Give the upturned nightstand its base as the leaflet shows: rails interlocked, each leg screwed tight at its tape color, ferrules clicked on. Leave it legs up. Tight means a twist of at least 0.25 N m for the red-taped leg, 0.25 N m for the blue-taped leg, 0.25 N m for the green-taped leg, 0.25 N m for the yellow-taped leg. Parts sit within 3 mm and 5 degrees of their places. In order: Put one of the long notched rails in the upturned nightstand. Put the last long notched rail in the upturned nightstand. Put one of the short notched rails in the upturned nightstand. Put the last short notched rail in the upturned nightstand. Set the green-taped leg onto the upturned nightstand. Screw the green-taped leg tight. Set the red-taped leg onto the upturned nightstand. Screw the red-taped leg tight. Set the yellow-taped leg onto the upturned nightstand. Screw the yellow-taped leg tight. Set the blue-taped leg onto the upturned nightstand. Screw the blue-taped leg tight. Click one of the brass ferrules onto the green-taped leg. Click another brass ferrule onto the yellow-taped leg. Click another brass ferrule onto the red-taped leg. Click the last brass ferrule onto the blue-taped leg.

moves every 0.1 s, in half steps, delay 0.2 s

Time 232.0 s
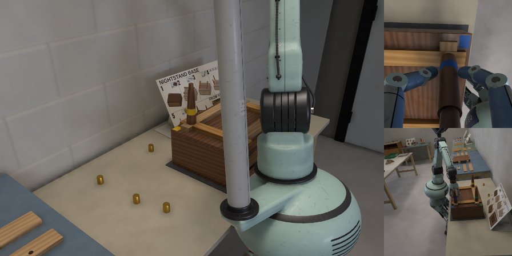C528 R582617555500600501549500413039t500472646i524514647m477515646e559503489

R500500500500380500500
R500500500500380500500
R500500500500380500500
R500500500500380500500
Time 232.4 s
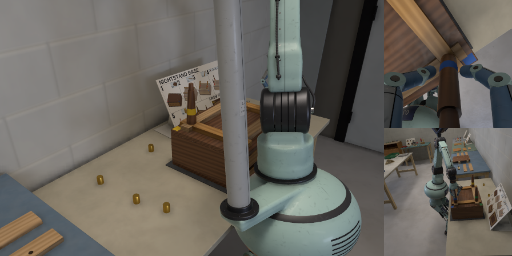C528 R582617555500600501599500483042t500471646i525515647m476514647e559503489

R501500498500378500500
R501500498500380500500
R500500500500380500500
R500500500500380500500
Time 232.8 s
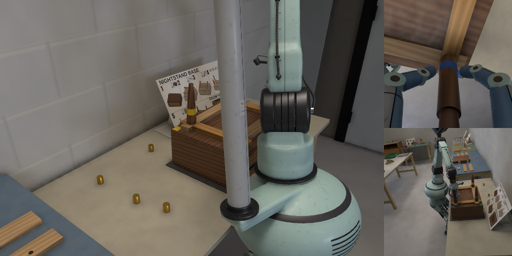C528 R582617555500600501575500567041t500471646i525515647m476514647e559503489

R500500500500378500500
R500500500500378500500
R500500500500380500500
R502500501500382500500
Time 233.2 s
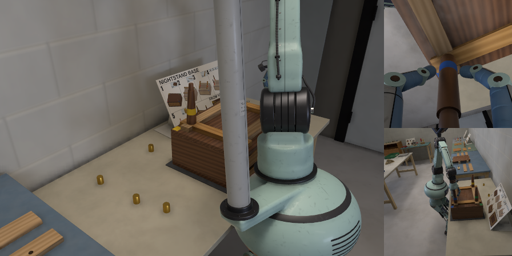C528 R582617555500600501494499600041t500471646i525515647m476514647e559503489

R502500501500382500500
R500500500500380500500
R500500500501378498500
R500500500501380498500
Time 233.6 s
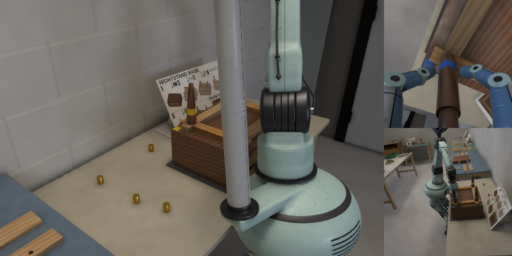C528 R582617555499600501419499558041t500471646i525515647m476514647e559503489

R499500502500380500500
R499500502500378500500
R500500500500380500500
R500500500500388500500
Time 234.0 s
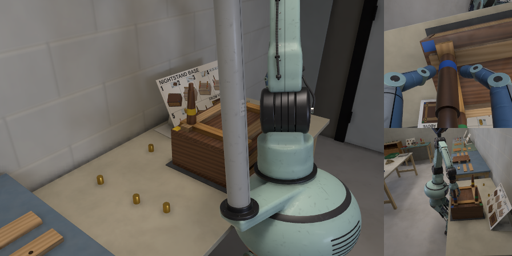C528 R582617555500600501404500472041t500471646i525515647m476514647e559503489

R500500500500428500500
hold
hold
hold
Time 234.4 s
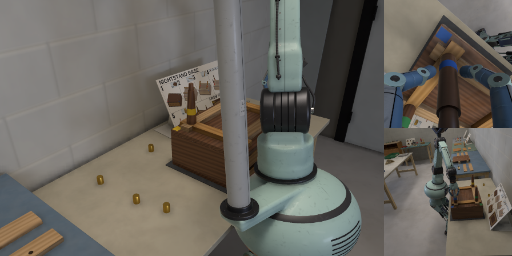C528 R582617555500600500449500414041t500471646i525515647m476514647e559503489

Rt500504500i496497500m505497500
hold
Rt500504500i496497500m505497500
Rt500504500i496497500m505497500
R500500500500502500500t500504500i496498500m505497500
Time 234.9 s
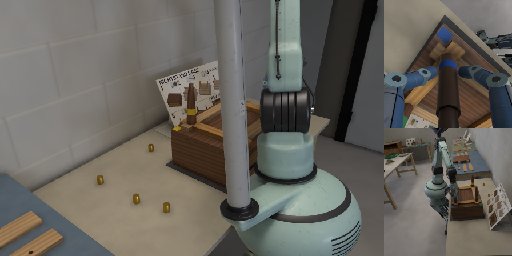C528 R582617555500600500450500413035t500474646i522513647m479513647e559503489

R500500500500506500500t500504500i495498500m505497500
R500500500500516500500t500504500i499500500m501499499
R500500500500532500500t500507497i490495495m511493494
R500502500500566500500t500520489i473485482m527483481
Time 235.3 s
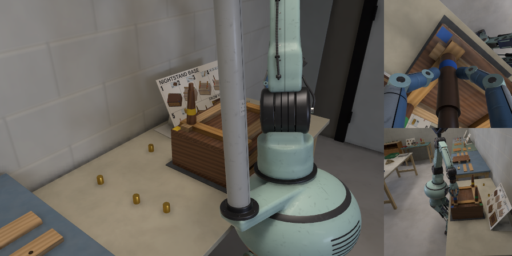C528 R582617555500600500448500414028t500478647i519511647m482511648e559503489

R500502500500600500500t500531479i460478466m539476465
R501500498500616500500t500534477i458477462m541475461
R501498498500620500500t500533478i458478463
R501498498500620500500
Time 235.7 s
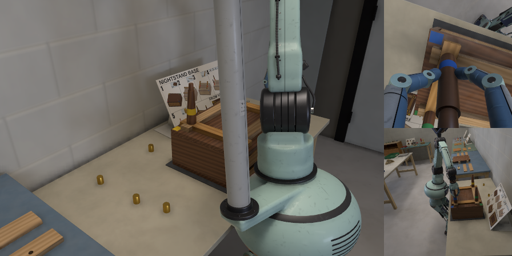C528 R582617555500600501415500447024t500480645i518509646m484510646e559503489

R499498497500620500500
R499498497500620500500i459479463
R498498499499620502500
R498498499499618502500
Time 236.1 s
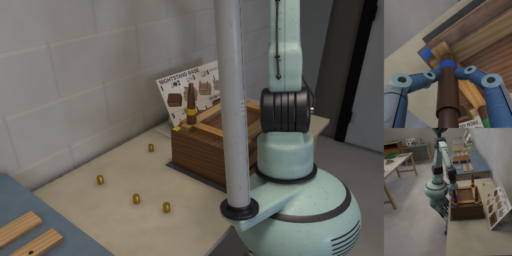C528 R582617555500600501405500532023t500481645i518509646m484510646e559503489

R498498499500620500500
R497498498500620500500
R497498498500620500500
R498498499499620502500
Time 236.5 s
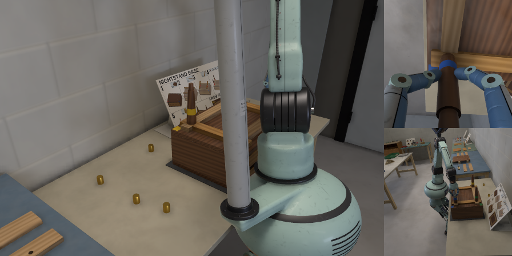C528 R583618555500600501465499594023t500481645i518509646m484510646e559503489

R497498501499620502500
R497498501500620500500
R497498501500620500500
R497498501502620501500
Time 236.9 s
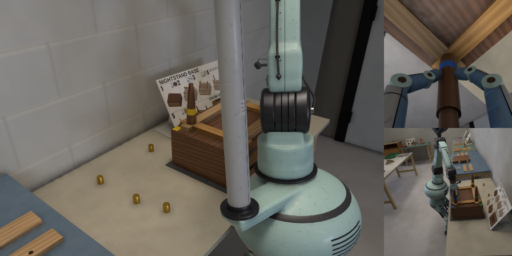C528 R582618555500600501551499586023t500481645i518509646m484510646e559503489

R497498501502620501500
R497498501500618500500
R499498502499618502500
R499498502502618501500t500531479i458479463m540475462
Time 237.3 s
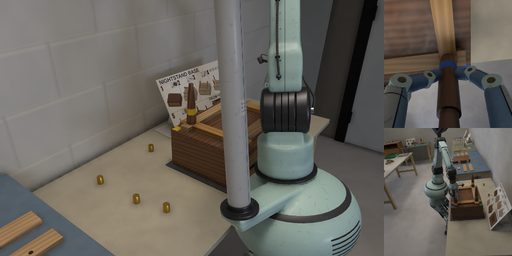C528 R582618555500600501599499514023t500481645i518509646m484510646e559503489

R499498502502622501500
R499498502500620500500
R499498502500620500500
R499498502500618500500
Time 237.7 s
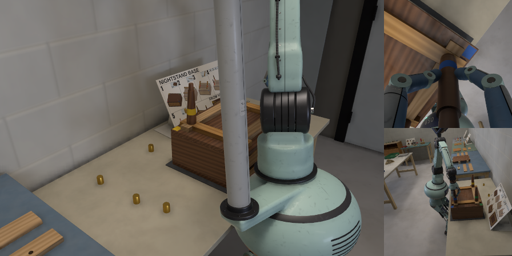C528 R582618555500600501573500432023t500481645i518509646m484510646e559503489

R500498500502610501500
R500498500502570501500
hold
R500498500500504500500t500530481i459481466m539477466
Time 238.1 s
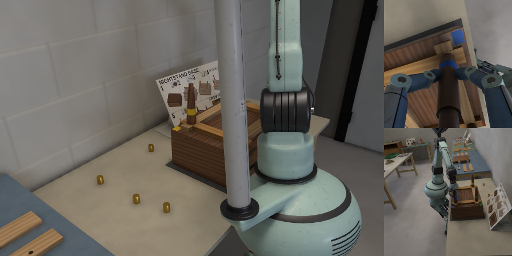C528 R582618555500600500496500400023t500481645i518509646m484510646e559503489

Rt500525486i464485474m534480474
Rt500522488i466486477m531481477
hold
hold
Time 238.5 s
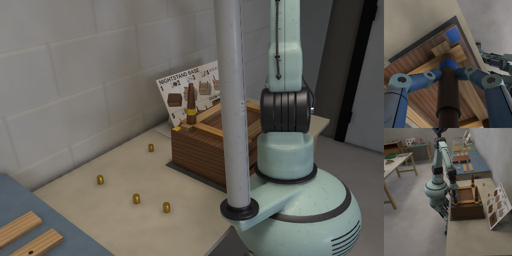C528 R582618555500600500484500401023t500481645i518510646m484510646e559503489

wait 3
Rt500512495i481492491m518490491
R500498500500496500500t500501500i499500500m501500500
R500498500500490500500t500498500i502501500m498501500
R500498500501478498500t500496500i503502500m497502500
R500500500501442498500t500493499i505503499m494504499
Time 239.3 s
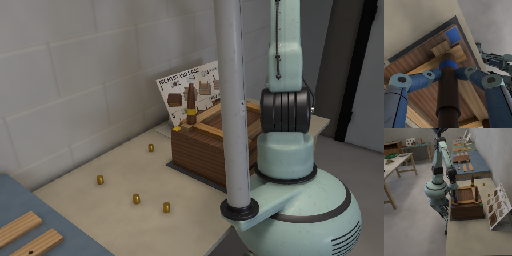C528 R582617555500600501486500401025t500480646i518510647m483510647e559503489

R498500499500404500500t500492500i506503500m493504499
R498500499500388500500t500496501i504502500m495503500
R500500500500384500500m498501500
R500500500500382500500
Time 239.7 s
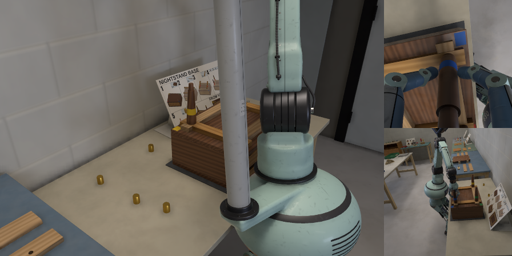C528 R582617555500600501527501404037t500473645i523513646m477514646e559503489

R500500500500384500500
R500500500500384500500
R501500498500386500500
R501500498500384500500
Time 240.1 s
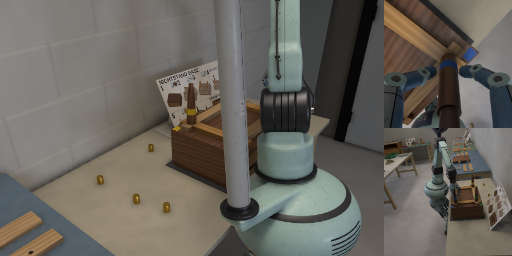C528 R582617555500600501591500459041t500472647i525514646m475515646e559503489

R500500500500384500500
R500500500500384500500
R500500500500384500500
R500500500500382500500
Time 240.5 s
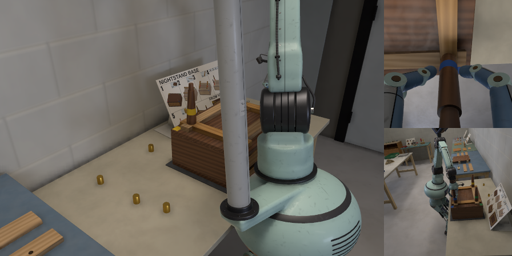C528 R582617555500600501590500543041t500472647i525514646m475515646e559503489

R500500500500384500500
R500500500500384500500
R500500500500384500500
R502500501501382498500
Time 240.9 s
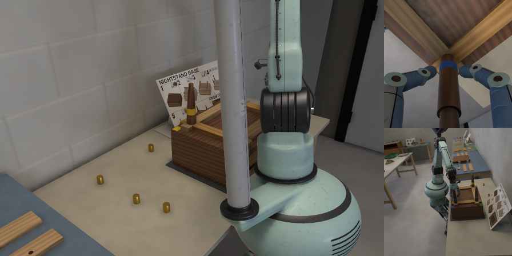C528 R582617555500600501526499597041t500472647i525514646m475515646e559503489

R502500501501384498500
R500500500500386500500
R500500500500384500500
R500500500500382500500
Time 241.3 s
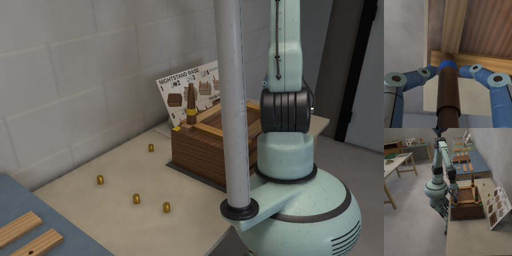C528 R582617555500600501443499582041t500472647i525514646m475515646e559503489

R500500500498390499500
R500500500501432498500
R500500500500476500500
hold
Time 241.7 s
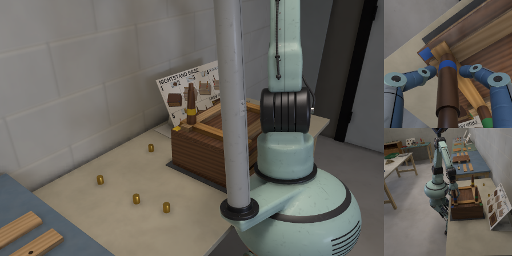C528 R582617555500600500401500512041t500472647i525514646m475515646e559503489

R500500500500500500500
hold
hold
Rt500505500i496498500m504498500
